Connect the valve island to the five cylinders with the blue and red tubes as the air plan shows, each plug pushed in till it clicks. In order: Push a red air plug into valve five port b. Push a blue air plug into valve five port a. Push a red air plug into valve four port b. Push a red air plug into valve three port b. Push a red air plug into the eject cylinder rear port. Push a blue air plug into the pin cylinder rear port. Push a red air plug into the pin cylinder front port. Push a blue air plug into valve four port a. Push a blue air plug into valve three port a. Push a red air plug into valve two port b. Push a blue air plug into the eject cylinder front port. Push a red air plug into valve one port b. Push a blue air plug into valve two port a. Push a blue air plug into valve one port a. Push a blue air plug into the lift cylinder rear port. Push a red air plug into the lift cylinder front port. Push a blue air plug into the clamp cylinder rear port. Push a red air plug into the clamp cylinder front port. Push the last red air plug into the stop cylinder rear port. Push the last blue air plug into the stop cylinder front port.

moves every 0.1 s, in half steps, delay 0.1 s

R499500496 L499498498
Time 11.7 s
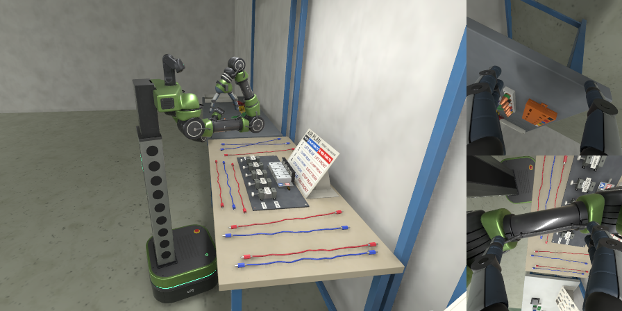C523 R487583603500600500592500538126t500425646i512574647m488574647e528608622 L461697832517588545411533469126t500575645i512426647m488426647e430669738

R499496496 L499494498
R499488496e500490500 L499484498e501486502
R497474497e500478500 L500470497e501472502
R497460497e500464500 L500456497e501458502
R497448497e500452500 L499446496e501452502
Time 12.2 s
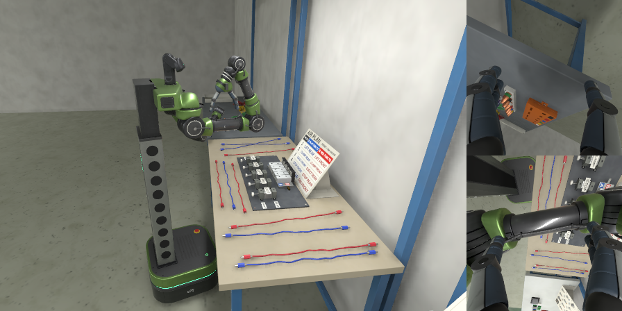C523 R488581603500600500592500538126t500425646i512574647m488574647e528606622 L461695832517588544411533469126t500575645i512426647m488426647e430667739

R499440496e500444500 L497438497e503448503
R499442496e500446500 L497440497e503448503
R499448496e500450500 L499446498e503448503
R499450498e500454500 L499450498e501450502
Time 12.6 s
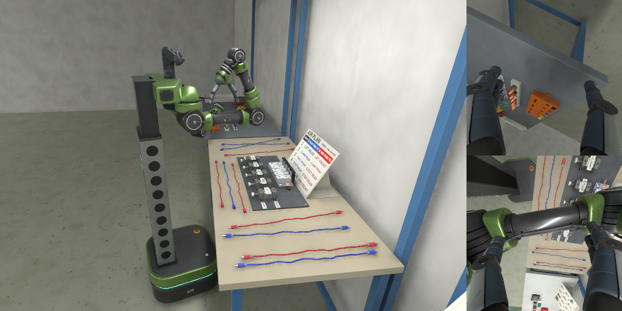C523 R487571603500600500592500538126t500425646i512574647m488574647e528596622 L461685832518588545411533469126t500575645i512426647m488426647e431658739

R499454498e500456500 L499452498e501450502
R497452497e500456500 L500450497e501450502
R499454496e500458500 L499452496e502450499
R499450496e500452500 L499446496e503448500
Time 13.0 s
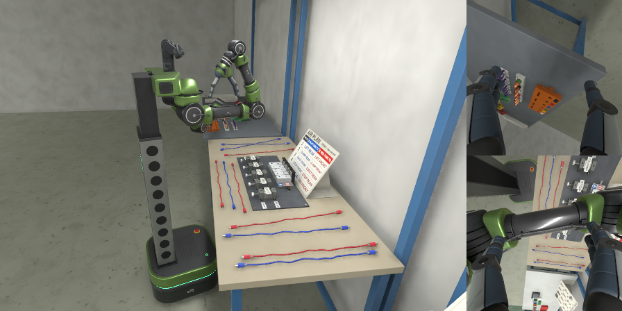C523 R487562603500600500592500538126t500425646i512574647m488574647e528587622 L461676832517588545411533469126t500575645i512426647m488426647e431649739

R499450496e500452500 L497446497e501448502
R499450496e500454500 L499448498e501448502
R497450497e500454500 L499448498e501448502
R497452497e500454500 L500450497e501448502
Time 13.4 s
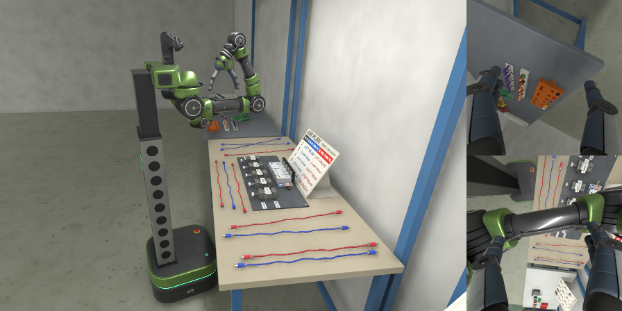C523 R488553603500600500592500538126t500425646i512574647m488574647e528578622 L461667832517588545411533469126t500575645i512426647m488426647e431640739

R497450497e500454500 L500448497e503448500
R499452496e500454500 L499450496e502450499
R499456496e499460498 L497454497e502450499
R499468496e499474498 L497466497e500458497
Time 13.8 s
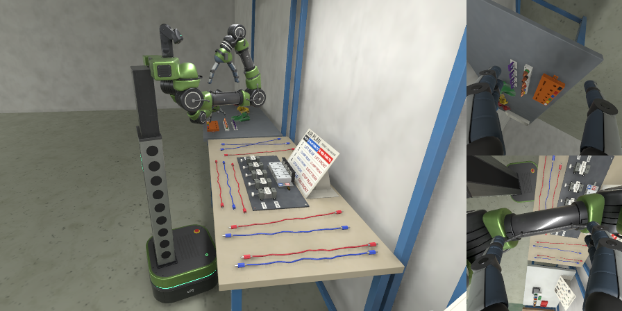C523 R487544603500600500592500538126t500425646i512574647m488574647e528570622 L461658832517588545411533469126t500575645i512426647m488426647e431631739

hold
hold
hold
hold
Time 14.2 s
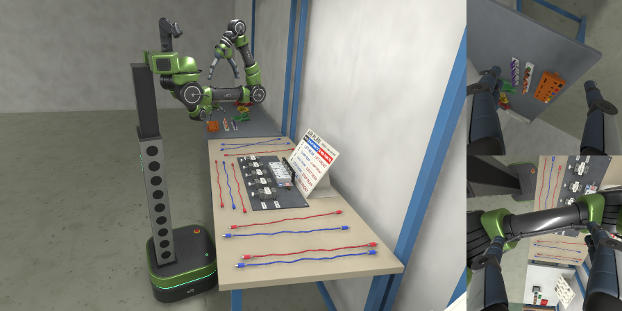C523 R487541603500600500592500538126t500425646i512574647m488574647e528566622 L461655831517588544411533469126t500575645i512426647m488426647e430626738

hold
hold
B498498496
B489492484
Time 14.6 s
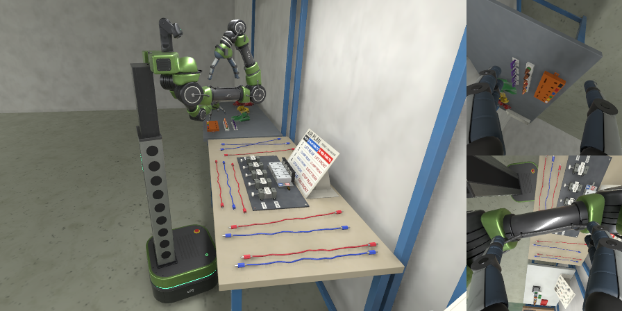C523 R488540603500600500592500538126t500425646i512574647m488574647e528566622 L461654832517588544411533469126t500575645i512426647m488426647e430626738

B477484466
B466477451
B460472442
B459471441
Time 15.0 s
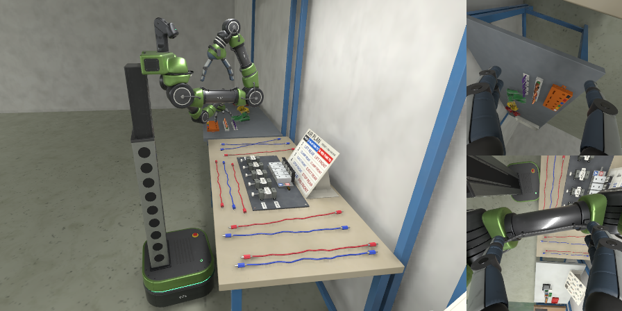C523 R478541583500600499596500527126t500425646i512574647m488574647e522565600 L478655813522588542408533480126t500575645i512426647m488426647e435627726

B464474446
B472480458
B484489475
hold
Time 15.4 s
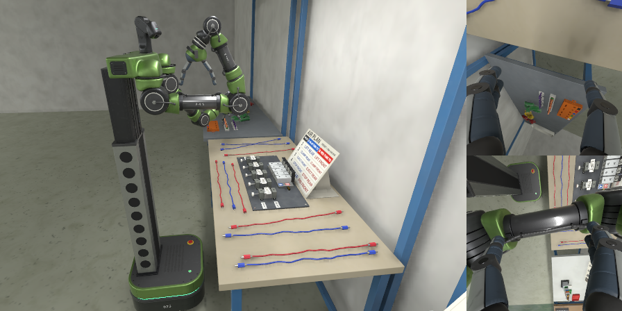C523 R460540554500600501599500513126t500425646i512574647m488574647e506566567 L494653783529587539406533494126t500575645i512426647m488426647e441626704

hold
hold
hold
hold
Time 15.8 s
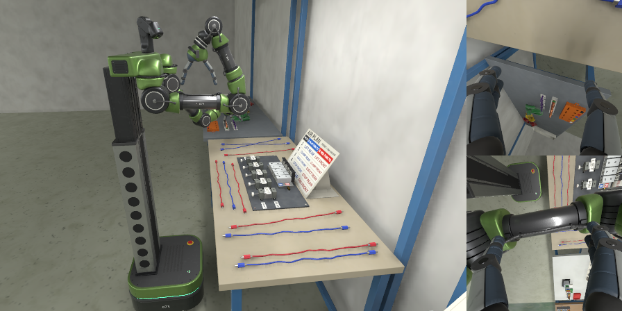C523 R462541558499600499599501512126t500425646i512574647m488574647e504566564 L497656785528588538406533494126t500575645i512426647m488426647e441626702

L492488491
hold
hold
hold
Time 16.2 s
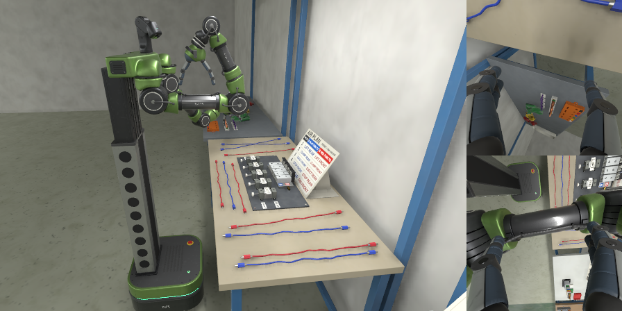C523 R460540556500600500599500512126t500425646i512574647m488574647e504566564 L495654783529588538406533494126t500575645i512426647m488426647e441626702

hold
hold
hold
hold
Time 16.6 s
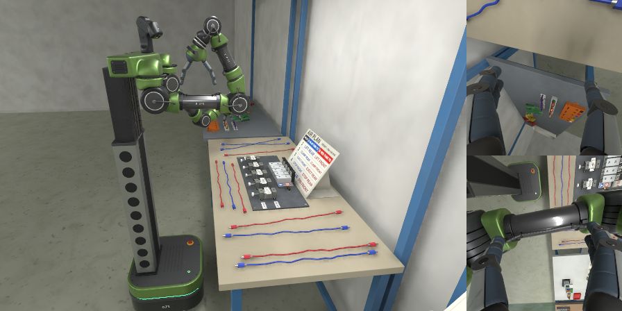C523 R461540557500600500599500513126t500425646i512574647m488574647e504566564 L496654784529588538406533494126t500575645i512426647m488426647e441626702

hold
hold
hold
hold
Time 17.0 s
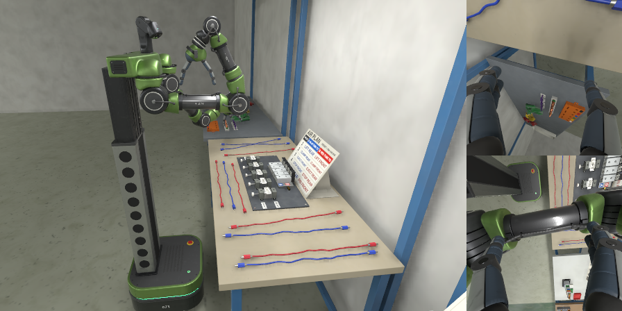C523 R460540557500600500599500512126t500425646i512574647m488574647e504566564 L496654784529588538406533494126t500575645i512426647m488426647e441626702

hold
hold
hold
hold
hold
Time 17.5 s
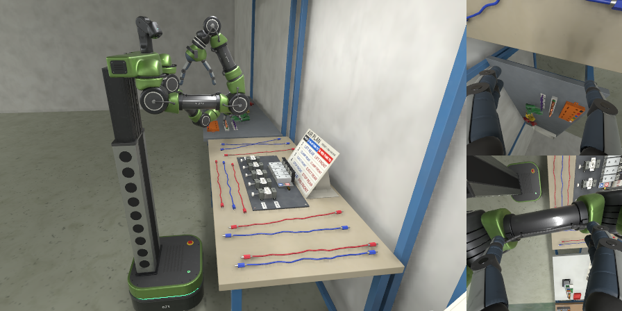C523 R460540557500600500599500512126t500425646i512574647m488574647e504566564 L496654784529588538406533494126t500575645i512426647m488426647e441626702

hold
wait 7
R494510511505506506500t500507500i500493500m500493500 L485484505505500490500t500492500i500508500m500508500
R491520526510512512500t500512500i500488500m500488500 L469468510510498481500t500488500i500512500m500512500
R490530543518518518500t500511500i500489500m500489500 L445452513514496470500t500489500i500511500m500511500
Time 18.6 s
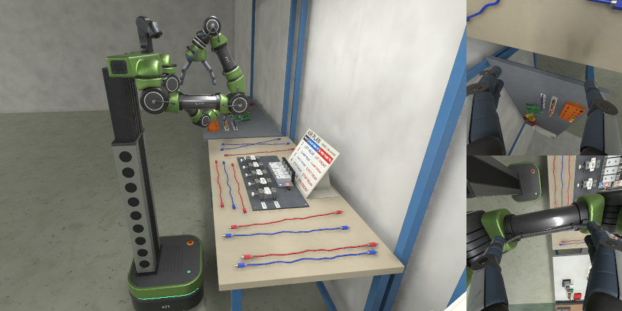C523 R460541557499600501599501512126t500427646i512572647m488572647e504566564 L495654784530587539406535494126t500573646i512428647m488428647e441627702

R489536554522522523500t500511499i500490499m500490499 L431442509516494463500t500489500i500511500m500511500
R491538563527524525500t500511500i500489500m500489500 L422434504516492460500t500489500i500511500m500511500
R494540566528526526500t500511500i500489500m500489500 L423432500517492459500t500489500i500511500m500511500
R499538567528528526500t500512500i500488500m500488500 L424432497519494460500t500489500i500511500m500511500
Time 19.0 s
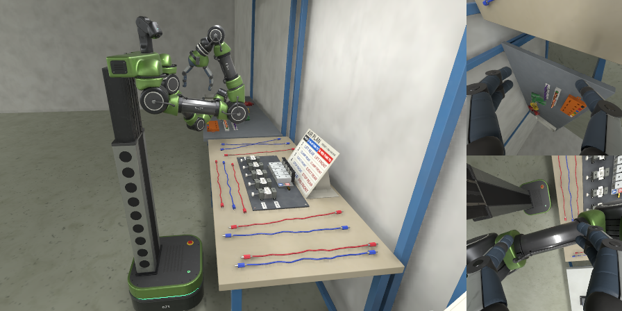C523 R458547567487598513599513500098t500442646i512557647m488557647e503578563 L485644787545575547416554495098t500558646i512443647m488443647e430634699

R505536567528530526500t500511497i500489497m500489497 L427432495519494460500t500489498i500511497m500511497
R511536567528530523500t500511492i500489492m500489492 L426430490516492460500t500489494i500511493m500511493
R513536568528530523500t500513486i500487486m500487486 L424428489516492460500t500488488i500512487m500512487
R518538567530530522500t500512487i500488487m500488487 L424428486516492460500t500488486i500512487m500512487
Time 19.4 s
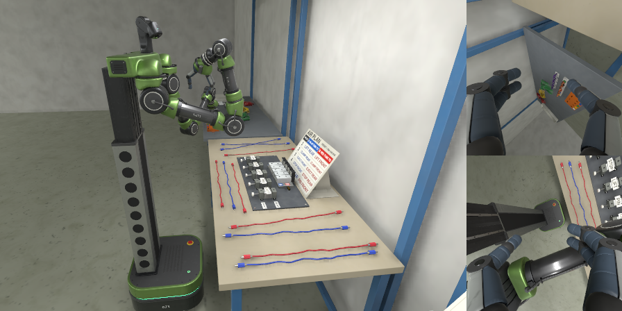C523 R459554580476592532594530486068t500457643i512542644m488542644e498593561 L472632787560556557432573499069t500544644i512458644m488458644e419640694

R521538567528530521500t500512491i500489491m500489491 L425428483517492459500t500489490i500511491m500511491
R525542566527532522500t500511496i500490496m500490496 L426428482517492459500t500490495i500510496m500510496
R528544563527532522500t500509499i500494499m500494499 L428428480516494460500t500491498i500509499m500509499
R532550562527534522500i500495500m500495500 L433434481514494464500i500506499m500506499
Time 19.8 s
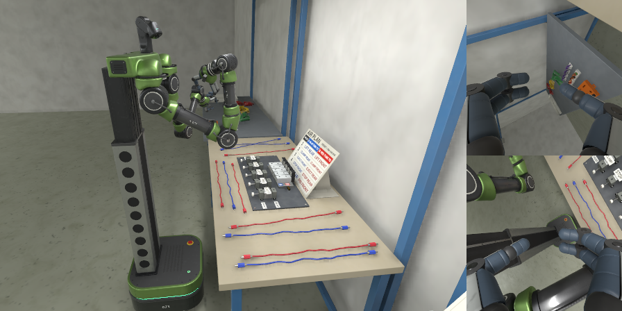C523 R463560593472581551586545476038t500472630i512527631m488527631e490609559 L459618785568534565452588504040t500530631i512472631m488472631e410644689

R537556561525534520500t500504500i500495500m500495500 L440440483514494467500t500494499i500505499m500505499
R538562560525534520500t500502499i500498500m500498500 L453452485512494474500t500495498i500503499m500503499
R538568557523534520500t500507496i500495498m500495498 L465466488507496481500t500498500i500502500m500502500
R538574557523534520500t500502499i500499500m500499500 L479480491504498489500t500496498i500503499m500503499
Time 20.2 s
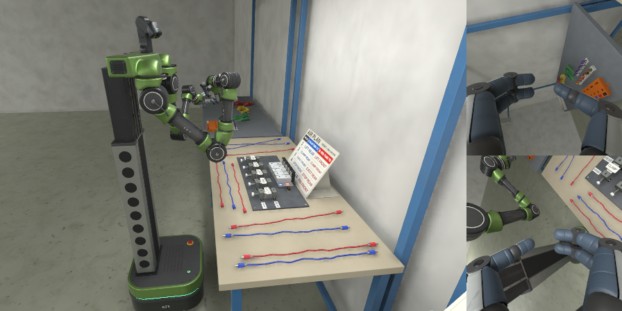C523 R469570605474568569573561468026t500478629i512521630m488521630e476626557 L448607782570514570471595510026t500522629i512479630m488479630e404646684

R537580558523536520500t500504499i500497499m500497499 Lt500500501i500501500m500501500
R533588556524536519500t500497502i500500501m500500501 L497496497502500499500
R528592557526536518500
R521590555527534519500
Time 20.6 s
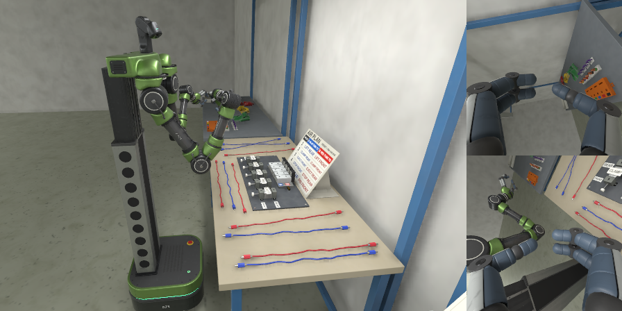C523 R477584617481554582556574464020t500482628i512519630m488519630e455641555 L446605781570510571475596511022t500520629i512481630m488481630e403647683

R517588557527532519500
R513582558528532521500
R511576556528532521500
R513572552527532519500
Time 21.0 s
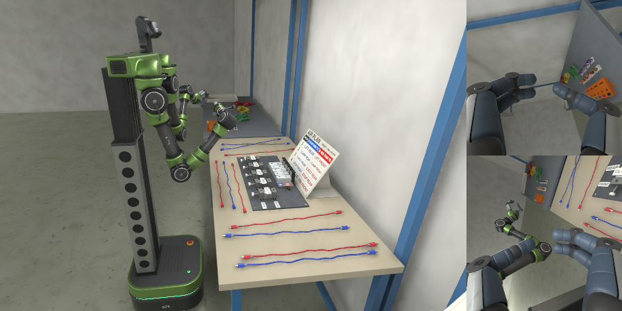C523 R481599628493538592540586467024t500479629i512520630m488520630e430650550 L446605781570510571475596511023t500521630i512481630m488481630e403647683

R515568551523534520500
R518568548520536523500
R522570547515538524500
R525572547510538523500
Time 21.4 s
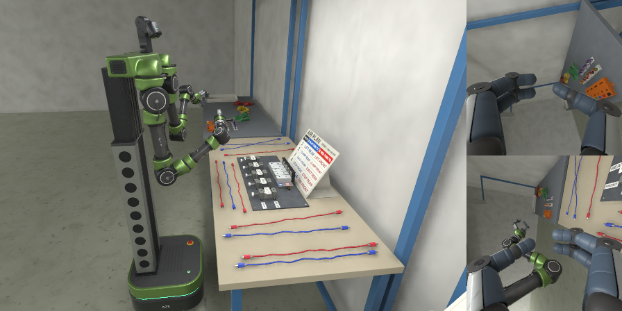C523 R484611638508524597522594474024t500479629i512520630m488520630e413651545 L446605781570510571475596511023t500521630i512481630m488481630e403647683

R527572550504538523500
R529568555500540524500
R528566557497540524500
R527560562494540524500
